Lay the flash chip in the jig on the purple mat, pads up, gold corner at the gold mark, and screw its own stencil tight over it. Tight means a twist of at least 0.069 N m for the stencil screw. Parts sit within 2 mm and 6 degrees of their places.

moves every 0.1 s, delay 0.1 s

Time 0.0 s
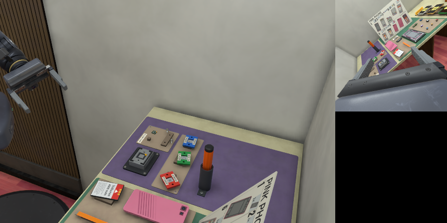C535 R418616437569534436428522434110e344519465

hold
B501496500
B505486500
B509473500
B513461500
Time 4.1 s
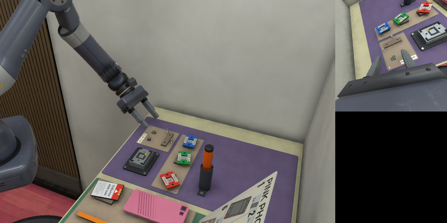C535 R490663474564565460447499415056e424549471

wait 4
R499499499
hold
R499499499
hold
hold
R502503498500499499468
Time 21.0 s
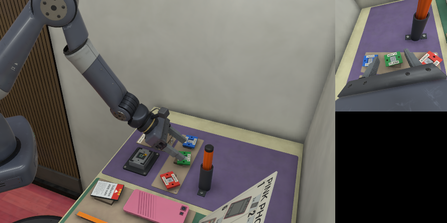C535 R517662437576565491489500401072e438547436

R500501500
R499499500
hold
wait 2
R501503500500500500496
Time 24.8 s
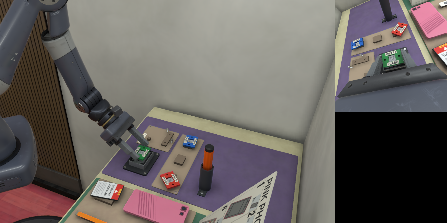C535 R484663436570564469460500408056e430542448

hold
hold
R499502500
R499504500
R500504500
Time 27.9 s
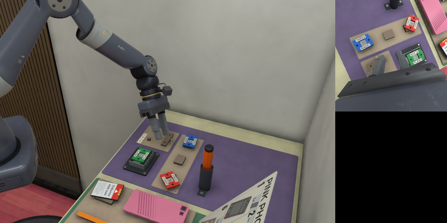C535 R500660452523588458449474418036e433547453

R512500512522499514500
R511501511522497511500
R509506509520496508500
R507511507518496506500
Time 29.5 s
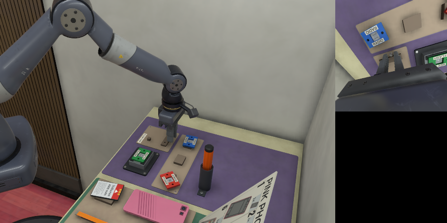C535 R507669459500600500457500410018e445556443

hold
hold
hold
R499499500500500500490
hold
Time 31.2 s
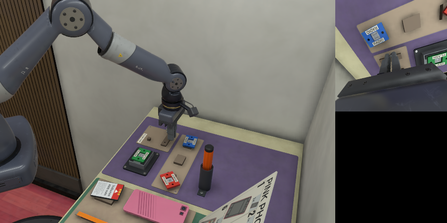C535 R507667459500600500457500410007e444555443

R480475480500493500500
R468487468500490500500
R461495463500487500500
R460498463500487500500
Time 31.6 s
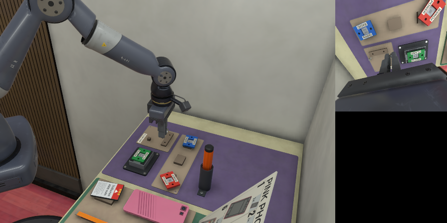C535 R498658449501600500468500405007e436545438

R462499465500488501500
R466500468500489501500
R477505477499492500500
R487509487499495500500
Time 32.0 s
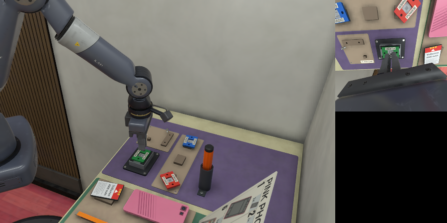C535 R483658434501600500485500401007e427537430

R494510494
R497507498
R500503500
hold
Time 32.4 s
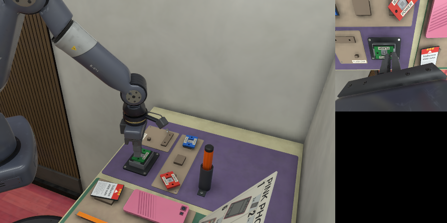C535 R481662432500600500488500401007e428537428

hold
hold
R499502500
R499504500501500500500
R499505500
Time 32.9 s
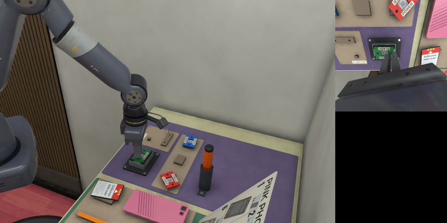C535 R481663432500600500488500401007e428537428

R499506500
R500506500
R500505500
hold
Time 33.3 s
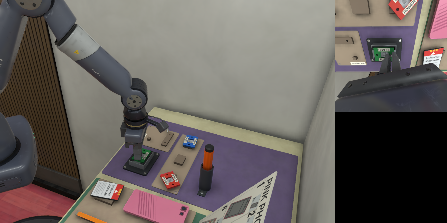C535 R481665432500600500488500401007e430539428

hold
hold
hold
R500500500500514500500
R500500500500529500500
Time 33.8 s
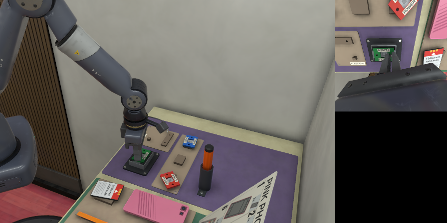C535 R481666432500600500485500401007e431539428

R500500500500542500500
R500500500500550500500
R500500500500554500500
R500500500500556499500
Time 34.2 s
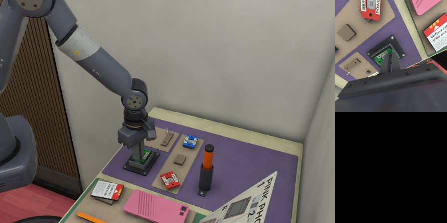C535 R481666432500600500428500430007e431539428

R500500500501556499500
R500500500501555500500
R500500500501555500500
R500500500500556500500
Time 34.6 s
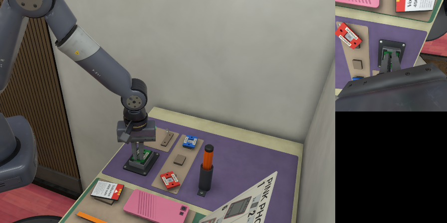C535 R481666432500600500400500507007e431539428

R500500500500556500500
R500500500501555500500
R500500500501555500500
R500500500500556500500
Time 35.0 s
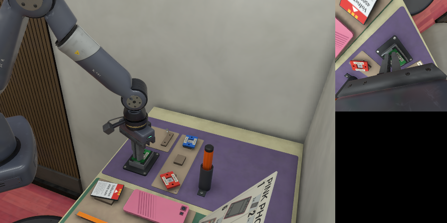C535 R481666432500600500437500578007e431539428

R500500500500556500500
R500500500501555499500
R500500500501555499500
R500500500500556500500
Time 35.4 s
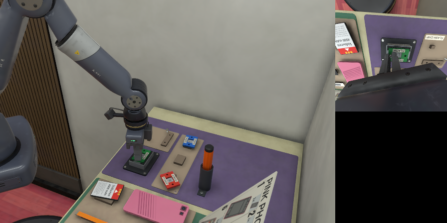C535 R481666432500600500516500599007e431539428

R500500500500556500500
R500500500501556499500
R500500499501555499500
R500500499501555500500
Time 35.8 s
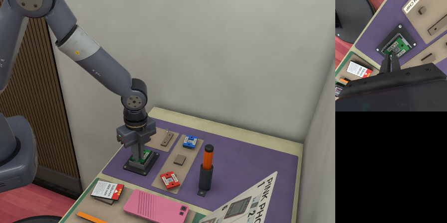C535 R481666432500600500584500554007e431539428

R500500499500555500500
R500500499500556500500
R500500499500556499500
R500500499500556499500
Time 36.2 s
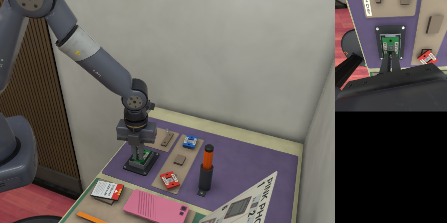C535 R481666432500600500597500475007e431539428

R500500500500555499500
R500500500500554500500
R500500500500546500500
R500500499500536499513
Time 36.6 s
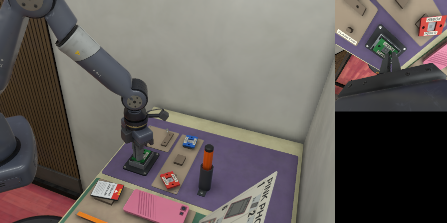C535 R481666432500600500549500413007e431539428

R500500499500520499500
R499500500500507500500
hold
hold
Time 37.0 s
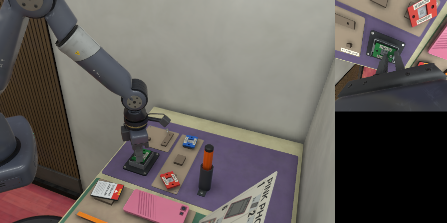C535 R481666432500600500525500403020e431539428

hold
R499494499
R500489500500497500516
R504487507500484500500
R508488514500469500500
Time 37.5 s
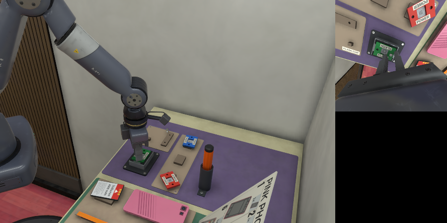C535 R481664432500600500527500404021e429538428

R510492519500458500500
R512497521500451500500
R513500523500448500500
R513500523500448500500
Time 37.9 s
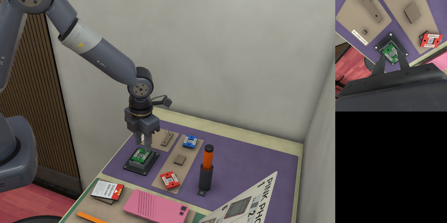C535 R485660440500600500576500434036e429538432

R513499522500449500500
R513499522500449500500
R513499522500449500500
R512500522500449500500
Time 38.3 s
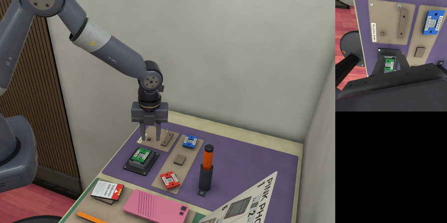C535 R491660450500600500600500506036e432541437

R512499522500448500500
R512499522500448500500
R513499523500448500500
R513500522500449500500
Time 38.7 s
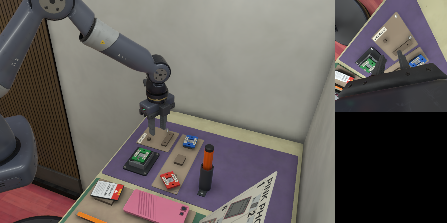C535 R496660460500600500567500574036e435545442

R512499522500449500500
R512500521500450500500
R511505519500456500500
R508511514500465500500
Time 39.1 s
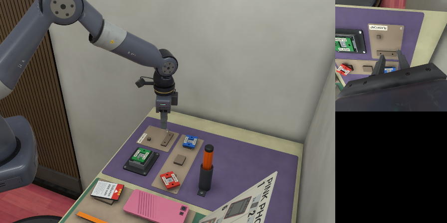C535 R501660470500600500497500600036e438550447

R504512508501480500500
R501510502501493499500
R499507499
R499502499
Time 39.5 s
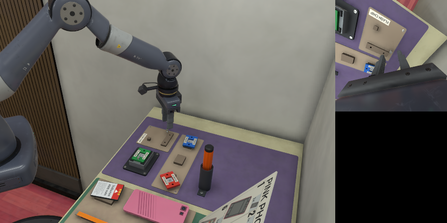C535 R504665474500600500464500593036e441555450

R500499500500501500500
hold
R499499499
R499500499500500500482
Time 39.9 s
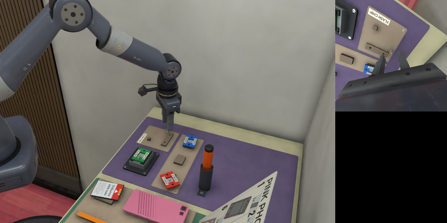C535 R504666474500600500464500593036e441555450

R499502499
R498505499
R498507499
R499507499
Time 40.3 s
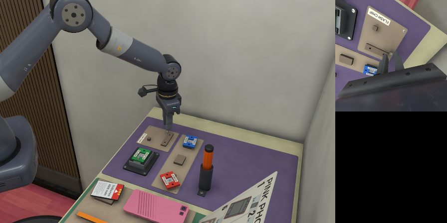C535 R504667474500600500464500593018e442555450

R499506499
R499505499
hold
hold
